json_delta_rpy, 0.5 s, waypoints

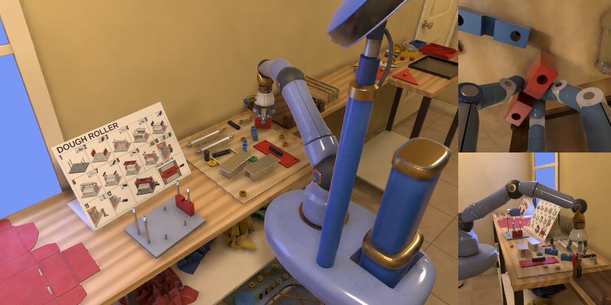R 604 -271 54, 1 0 -100, 67 -74 1, 12, tips 0 -21 145, 7 8 142, -7 8 142. Base. Camera -396 796 909, 62 -53 -58, -66 -75 -1

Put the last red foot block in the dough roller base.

{"arm": {"position": {"x": -0.2, "y": -0.7, "z": 25.9}, "grip": 0.00, "thumb": {"thumb_x": 0.0, "thumb_y": 15.9, "thumb_z": -7.2}, "index": {"index_x": -2.0, "index_y": -12.4, "index_z": -4.3}, "middle": {"middle_x": 1.4, "middle_y": -11.9, "middle_z": -3.1}}, "base": {"forward": 0.1, "left": 0.1, "turn_left": 0.0}}
